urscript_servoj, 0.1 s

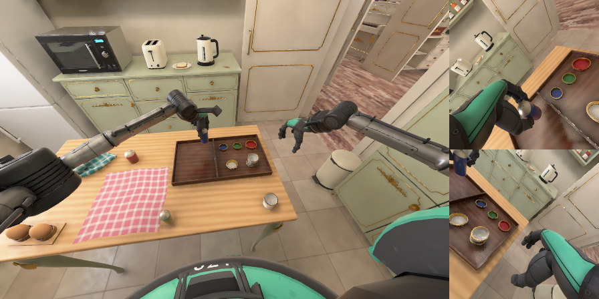R joints 23 73 -30 112 58 -55 25, 476 -325 143, 0 0 -100, 99 17 0, 68, tips 15 5 125, 24 88 125, 7 88 125, -10 40 65, -22 39 60. L joints 68 22 -72 80 45 -64 41, 586 10 141, -1 -1 -100, -95 30 1, 26, tips 15 -21 124, 24 -64 125, 7 -60 125, -10 -43 56, -22 -42 51. Torso joints 368. Base. Head -8 46. Camera 90 -11 565, 67 -10 -74, -14 -99 0
servoj([0.4026, 1.2730, -0.5170, 1.9609, 1.0176, -0.9671, 0.4339]) # right
rq_move(75) # right
set_thumb([0.015, 0.005, 0.125]) # right
set_index([0.024, 0.088, 0.125]) # right
set_middle([0.007, 0.088, 0.125]) # right
set_ring([-0.010, 0.040, 0.065]) # right
set_little([-0.022, 0.039, 0.060]) # right
servoj([1.1787, 0.3921, -1.2634, 1.4031, 0.7793, -1.1221, 0.7130]) # left
rq_move(185) # left
set_thumb([0.015, -0.021, 0.124]) # left
set_index([0.024, -0.064, 0.125]) # left
set_middle([0.007, -0.060, 0.125]) # left
set_ring([-0.010, -0.043, 0.056]) # left
set_little([-0.022, -0.042, 0.051]) # left
set_torso([0.368])
set_base([0.000, 0.000, 0.0000])
set_head([-0.1397, 0.8041])

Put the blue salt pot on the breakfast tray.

servoj([0.4017, 1.2734, -0.5168, 1.9606, 1.0187, -0.9655, 0.4335]) # right
rq_move(76) # right
set_middle([0.007, 0.087, 0.125]) # right
set_little([-0.021, 0.039, 0.059]) # right
servoj([1.2178, 0.2253, -1.2872, 1.2220, 0.7891, -1.0791, 0.6639]) # left
rq_move(224) # left
set_thumb([0.016, -0.034, 0.122]) # left
set_index([0.023, -0.056, 0.123]) # left
set_middle([0.006, -0.054, 0.123]) # left
set_ring([-0.011, -0.044, 0.055]) # left
set_little([-0.021, -0.042, 0.051]) # left
